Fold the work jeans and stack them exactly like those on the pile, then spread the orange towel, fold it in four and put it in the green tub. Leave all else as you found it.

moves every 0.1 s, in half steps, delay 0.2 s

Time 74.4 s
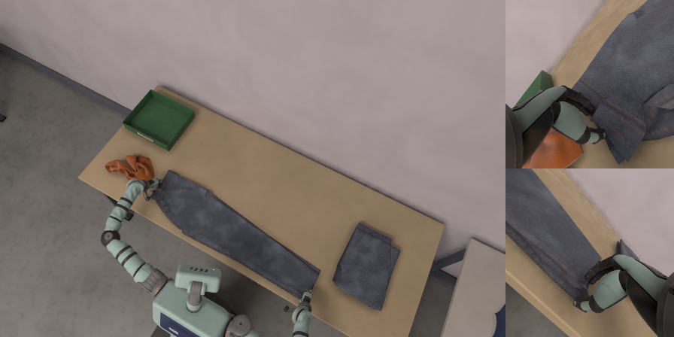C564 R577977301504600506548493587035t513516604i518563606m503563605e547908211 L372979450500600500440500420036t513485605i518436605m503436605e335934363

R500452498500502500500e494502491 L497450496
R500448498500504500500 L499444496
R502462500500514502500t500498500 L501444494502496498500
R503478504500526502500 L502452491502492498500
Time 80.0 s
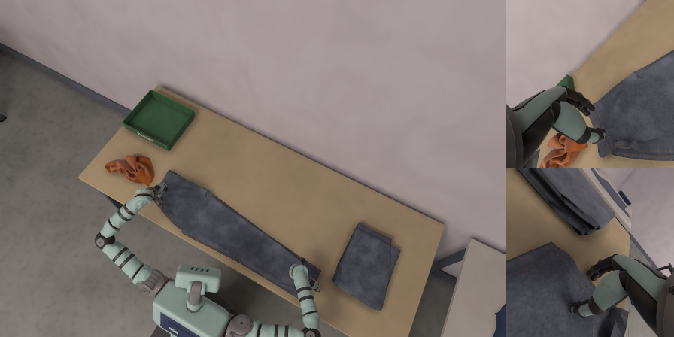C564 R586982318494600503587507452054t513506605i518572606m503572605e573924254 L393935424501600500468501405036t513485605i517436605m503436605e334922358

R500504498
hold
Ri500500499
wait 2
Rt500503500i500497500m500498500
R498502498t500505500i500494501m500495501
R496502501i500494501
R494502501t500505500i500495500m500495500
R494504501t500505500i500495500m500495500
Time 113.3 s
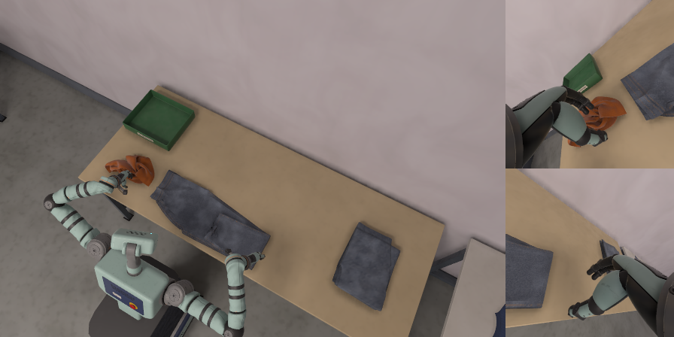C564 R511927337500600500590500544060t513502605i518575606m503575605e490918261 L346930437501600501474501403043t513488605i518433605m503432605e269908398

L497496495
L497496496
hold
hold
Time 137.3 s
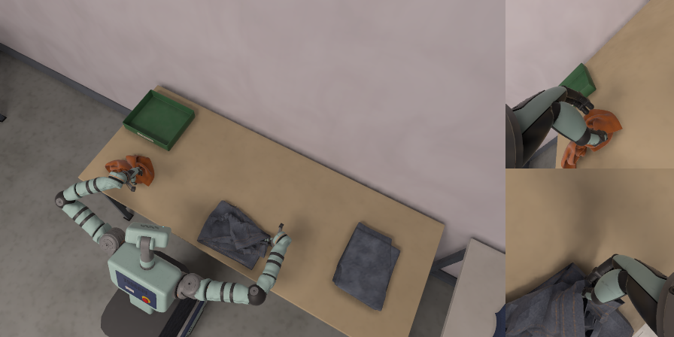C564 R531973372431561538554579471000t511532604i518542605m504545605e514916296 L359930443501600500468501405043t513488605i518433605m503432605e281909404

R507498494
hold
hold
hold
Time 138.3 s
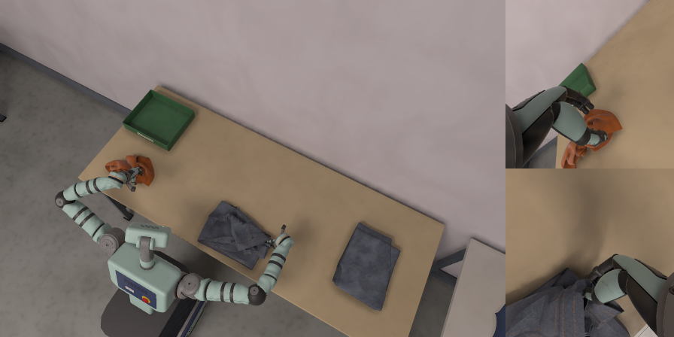C564 R534973371431561538554579471004t511532603i518547605m503551605e514916296 L359930443501600500468501405043t513488605i518433605m503432605e281909404

R500496498t501493501i500507500m500504501
Rt500498500i500502500m500501500
hold
hold
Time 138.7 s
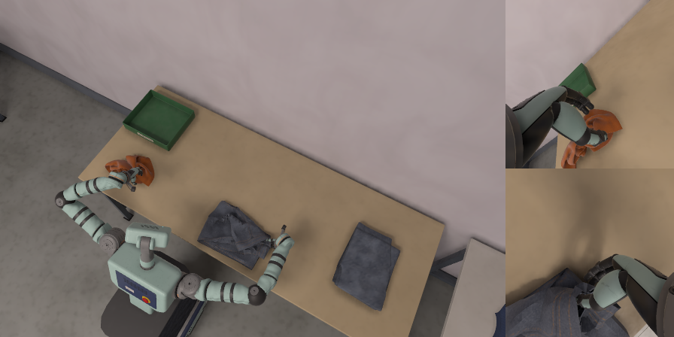C564 R534973371431561538554579471026t513520604i518559605m503559605e514916296 L359930443501600500468501405043t513488605i518433605m503432605e281909404

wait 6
R509496492498500498500
R521494485497500496500
R533492481497500495500
R538490478496500491500
R529488480493500487500
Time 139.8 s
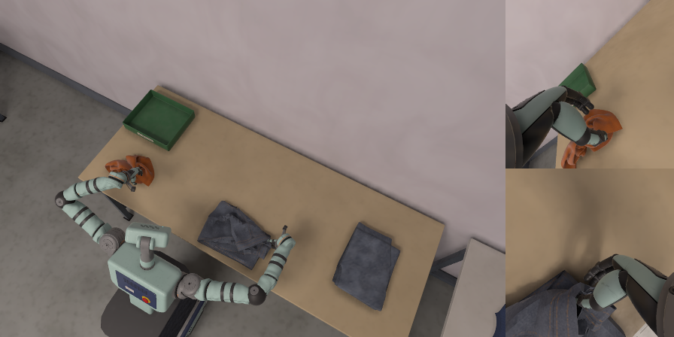C564 R537972369432563537555578470026t513520604i518559605m503559605e514916297 L359930443501600500468501405043t513488605i518433605m503432605e281909404

R515482485493500485500
R506474491490498484500
R501468496490498482500
R497464496490498480500
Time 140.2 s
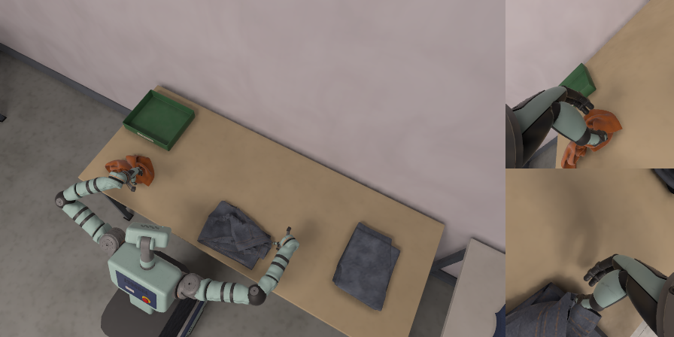C564 R544970365438571534562570466026t513520604i518559605m503559605e513915296 L359930443501600500468501405043t513488605i518433605m503432605e281909404

R495460497490498480500
R495458497490496482500
R495458497490496482500e496482509
R494462499490496482500
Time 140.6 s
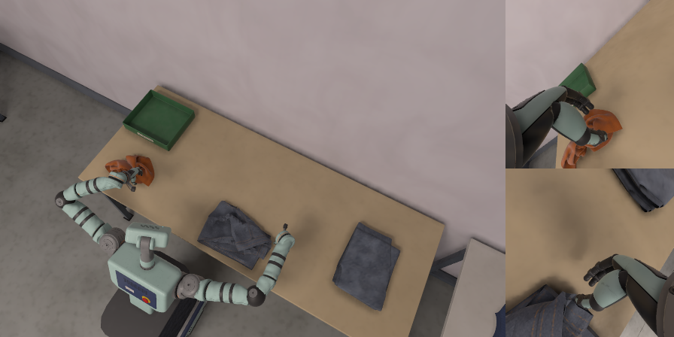C564 R544963364449582527573557462026t513520604i518559605m503559605e513913295 L359930443501600500468501405043t513488605i518433605m503432605e281909404

R490464500490494482500
R484468501492494481500
R478468504492494481500
R475468507492492481500
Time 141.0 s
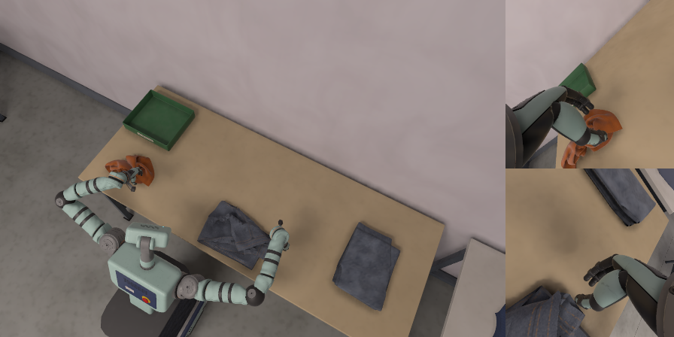C564 R543955364461590519582543462026t513520604i518559605m503559605e512910295 L359930443501600500468501405043t513488605i518433605m503432605e281909404

R469468508492492481500
R465468509492492481500
R461470510492492483500
R463474510493494485500
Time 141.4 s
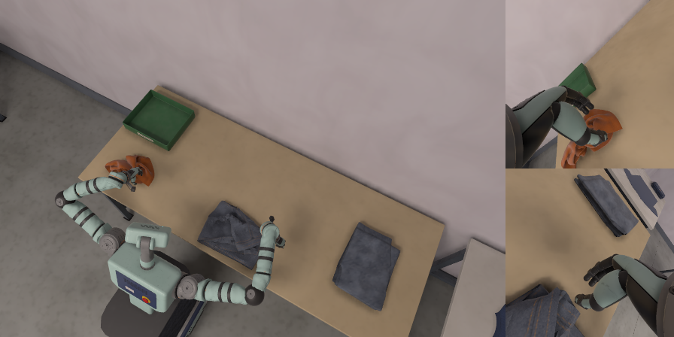C564 R537949366474596512589528464026t513520604i518559605m503559605e511908296 L359930443501600500468501405043t513488605i518433605m503432605e281909404

R467478509493496487500
R473482508494496489500
R481486506496496493500
hold
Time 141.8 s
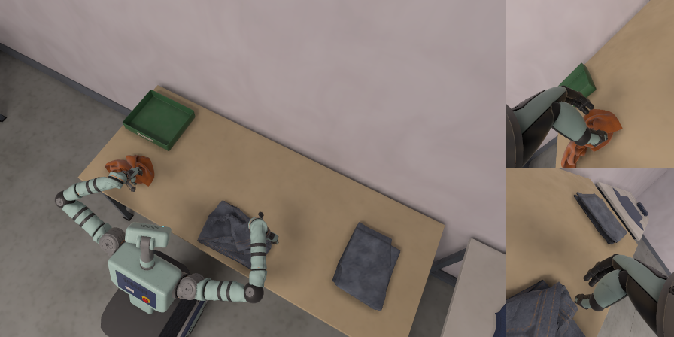C564 R530944368485599506593516467026t513520604i518559605m503559605e510905299 L359930443501600500468501405043t513488605i518433605m503432605e281909404

hold
hold
hold
R493496497500498500500t500497500i500503500m500503500
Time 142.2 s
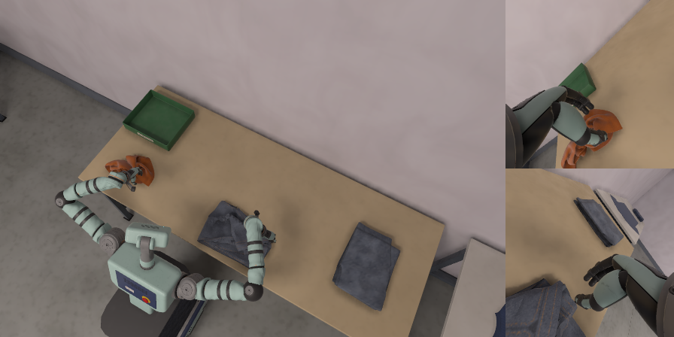C564 R529943369487599504594513468026t513520604i518559605m503559605e510904299 L359930443501600500468501405043t513488605i518433605m503432605e281909404

R489498498500494498500t500492500i500508500m500508500
R485498499499490496500t500491500i500509500m500509500
R480500500499488496500t500493500
R478504501499486496500
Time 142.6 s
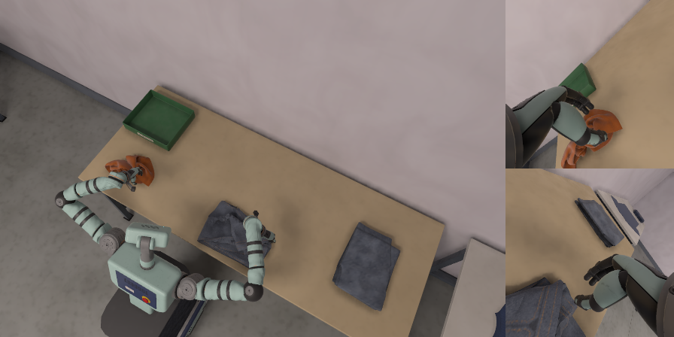C564 R527943369488599504595512471036t513515604i518564605m503564605e510904299 L359930443501600500468501405043t513488605i518433605m503432605e281909404

R476508501499482496500
R476512501499482496500
R477516499499482496500
R480518500501482496500
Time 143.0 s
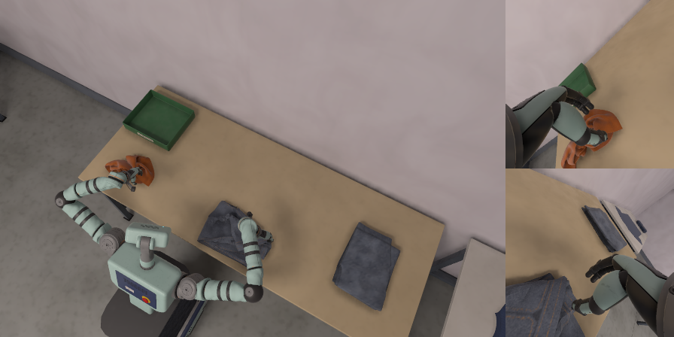C564 R522945369491600502598509483045t513510604i518568605m503568605e510905297 L359930443501600500468501405043t513488605i518433605m503432605e281909404

R480518500501482496500
R482520500499482496500
R482524500499484496500
R484526499499484496500
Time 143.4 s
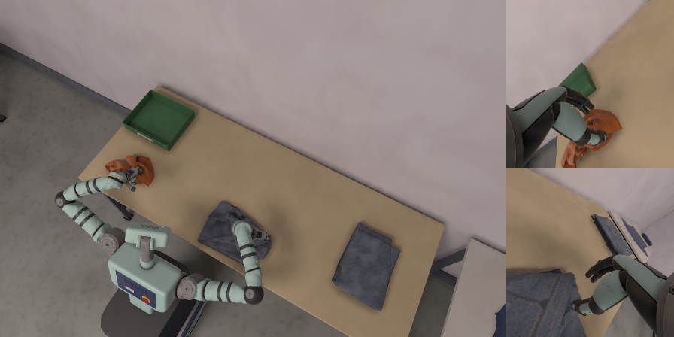C564 R518950370495600501600505497045t513510604i518568605m503568605e511907296 L359930443501600500468501405043t513488605i518433605m503432605e281909404

R485526499499482496500
R485526499501482496500
R485530499501482496500
R487534499500484498500
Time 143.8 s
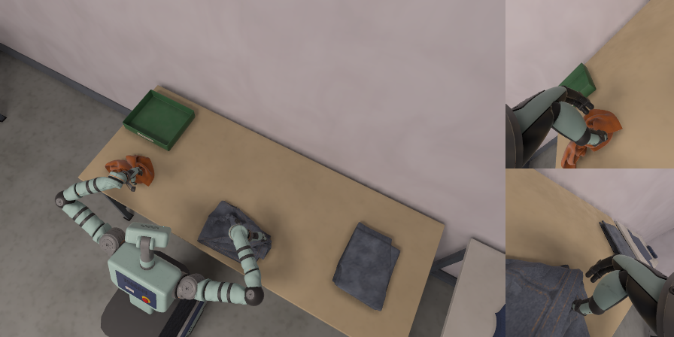C564 R515957370499600500599501510045t513510604i518568605m503569605e511909294 L359930443501600500468501405043t513488605i518433605m503432605e281909404

R491540498500488500500
R494542499500490502500
R494540499500490502500
R493530497500492500500
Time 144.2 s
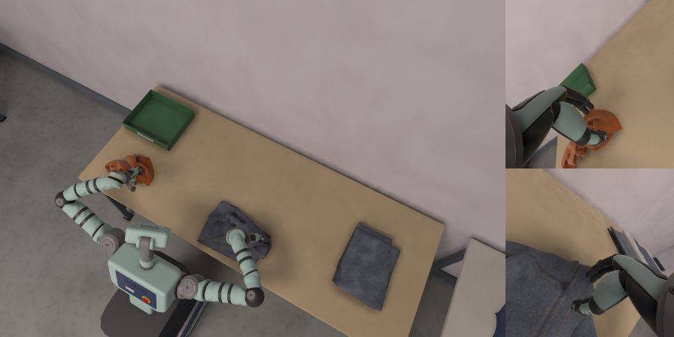C564 R513965370500600499598500521045t513510604i518568605m503568605e512911294 L359930443501600500468501405043t513488605i518433605m503432605e281909404

R495520497502496500500
R498510498502498500500
hold
hold
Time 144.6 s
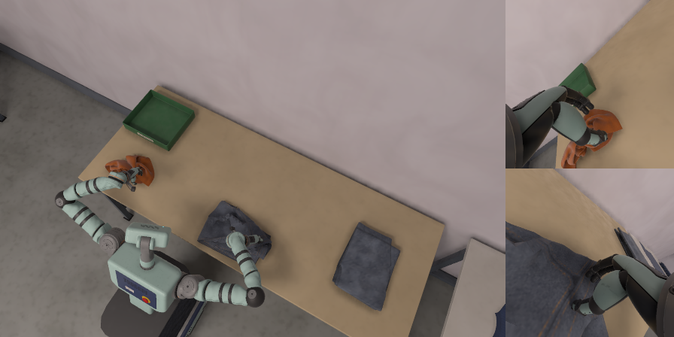C564 R512972370500600500597500526046t513510604i518568605m503569605e512912294 L359930443501600500468501405043t513488605i518433605m503432605e281909404

hold
hold
hold
Ri499500500
R502496498
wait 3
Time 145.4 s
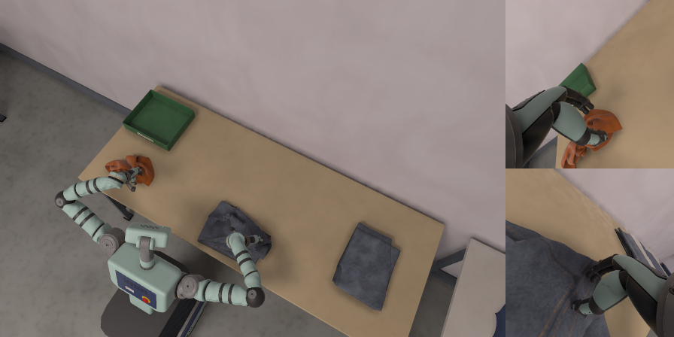C564 R512972370500600500596500526046t513510604i517569605m503569605e512912294 L359930443501600500468501405043t513488605i518433605m503432605e281909404

R500500498
R500504498i501500500
R500506498
R500504498
hold
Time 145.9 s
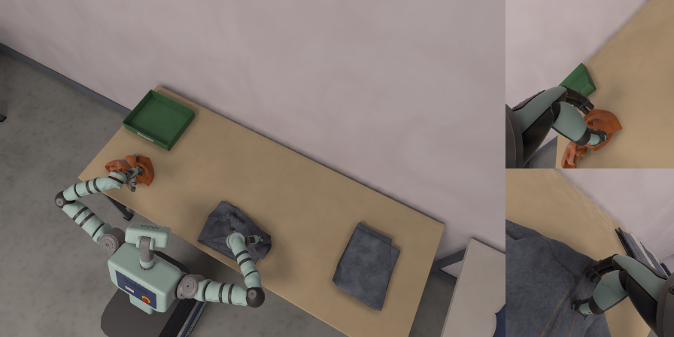C564 R512973370500600500596500526046t513510604i518569605m503569605e512912294 L359930443501600500468501405043t513488605i518433605m503432605e281909404

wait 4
R498500498
hold
R500498500
hold
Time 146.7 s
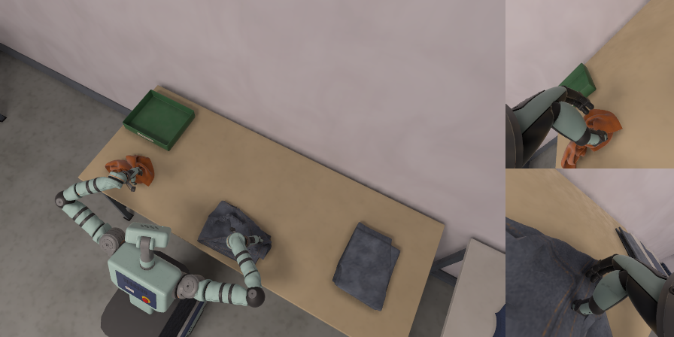C564 R512974370500600500597500526046t513510604i518569605m503569605e512912294 L359930443501600500468501405043t513488605i518433605m503432605e281909404

R500498498
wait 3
Rt500501500i500499501m500499500
Rt500505500i500495500m500495500
hold
Rt500505500i500494500m500495500
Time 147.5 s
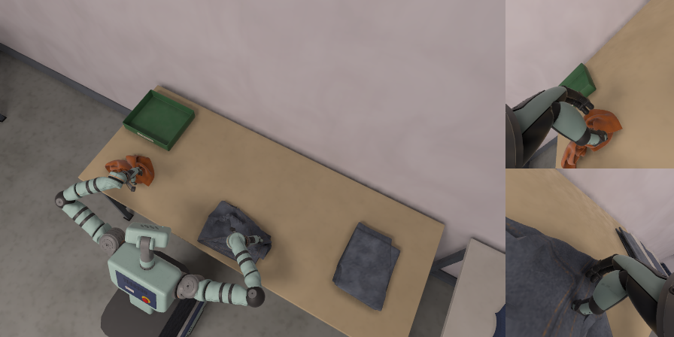C564 R512974370500600500597500526043t513511604i518567606m503567605e512912294 L359930443501600500468501405043t513488605i518433605m503432605e281909404

Rt500504500i500495500m500495500
Rt500504500i500495500m500495500
Rt500504500i500494500m500495500
Rt500504500i500494500m500495500
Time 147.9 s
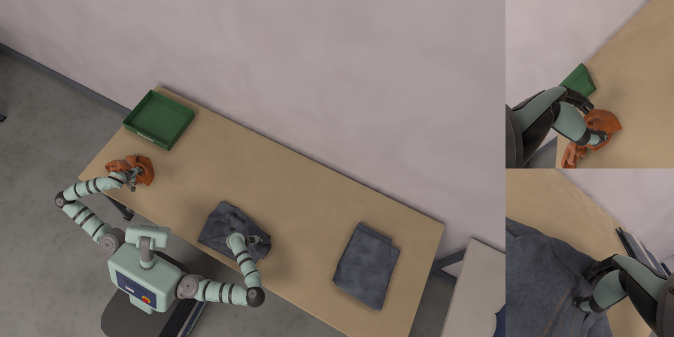C564 R512974370500600500596500526032t513516605i518561606m503561605e512912294 L359930443501600500468501405043t513488605i518433605m503432605e281909404

Rt500505500i500494500m500494500
Rt500505500i500494500m500494500
Rt500505500i500493500m500494500
Rt500505500i500493500m500494500
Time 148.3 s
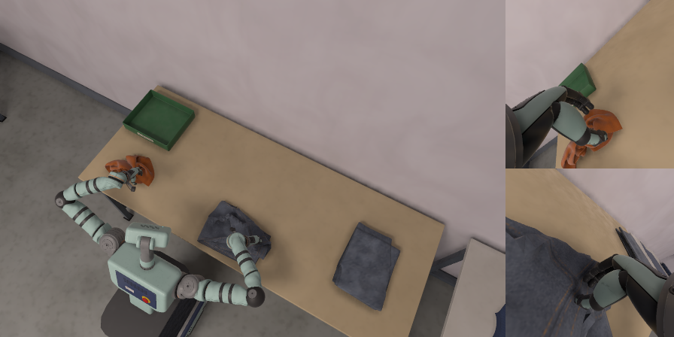C564 R512974370500600500596500526021t513521605i518555606m503554606e512912294 L359930443501600500468501405043t513488605i518433605m503432605e281909404

Rt500505500i500492500m500494500
Rt500505500i500492500m500494500
Rt500506500i500492499m500494500
Rt500506500i500492498m500494500
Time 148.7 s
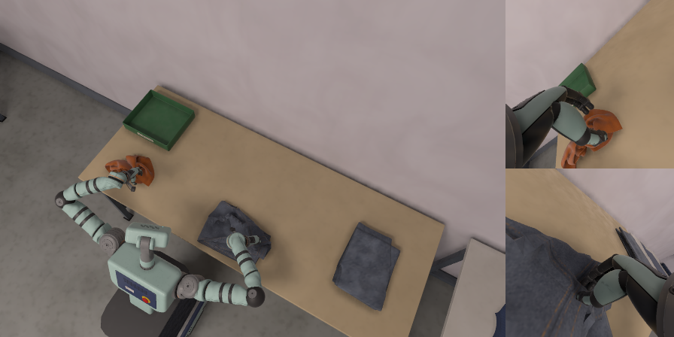C564 R512974370500600500596500526008t513526605i518547606m503547606e512912294 L359930443501600500468501405043t513488605i518433605m503432605e281909404

Rt500506499i500494498m500494499
Rt500506499m500494499
Rt500506499
Rt500505500
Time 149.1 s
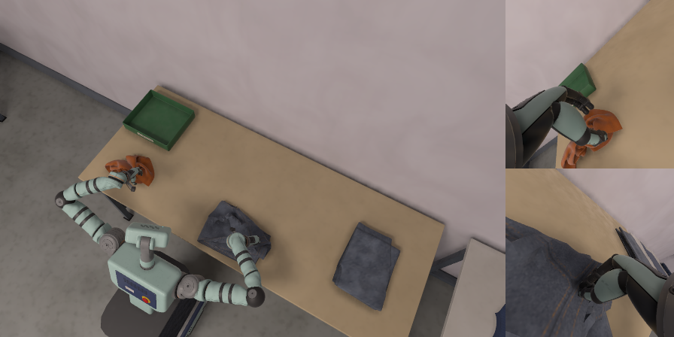C564 R512974370500600500596500526000t513532605i518540605m503540605e512912294 L359930443501600500468501405043t513488605i518433605m503432605e281909404

Rt500506500
Rt500507500
Rt501508499i499499500
Rt502517493i498491496m501494497
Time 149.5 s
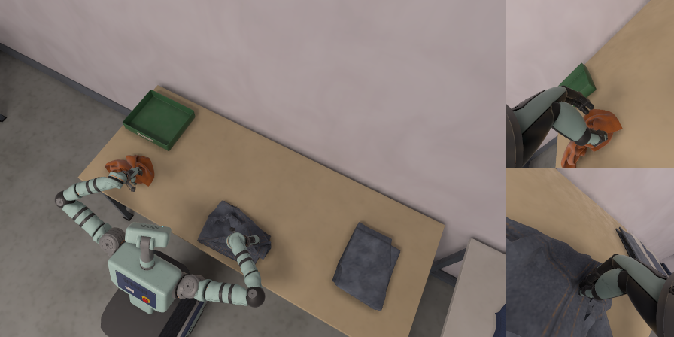C564 R512974370500600500596500526000t512534606i518541605m503539606e512912294 L359930443501600500468501405043t513488605i518433605m503432605e281909404

Rt504529487i497482491m502491495
Rt505533482i497478488m502489493
Rt506531483
hold
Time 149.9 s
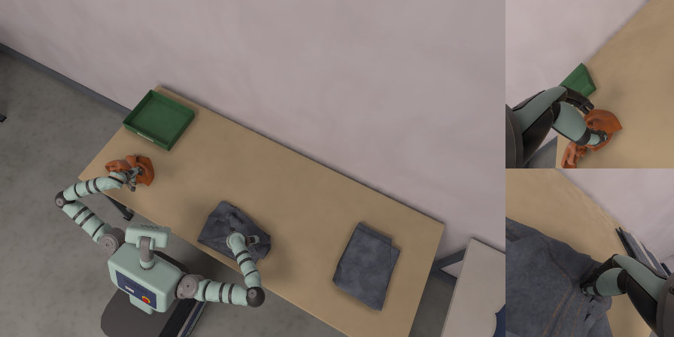C564 R512974370500600500596500526000t511541604i518540605m502538605e512912294 L359930443501600500468501405043t513488605i518433605m503432605e281909404

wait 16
R500492500
R502484502500498500500
R505476503
R507470505500496500500
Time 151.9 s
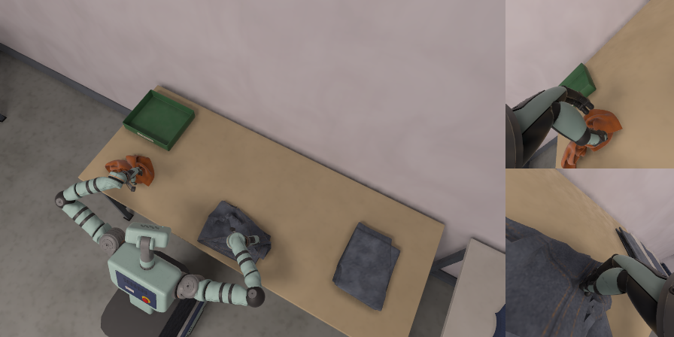C564 R512973370500600500596500527000t511542604i518539605m503538605e512912294 L359930443501600500468501405043t513488605i518433605m503432605e281909404

R510464508500494500500
R513462512500494500500
R519464512500492500500
R521466514500490500500
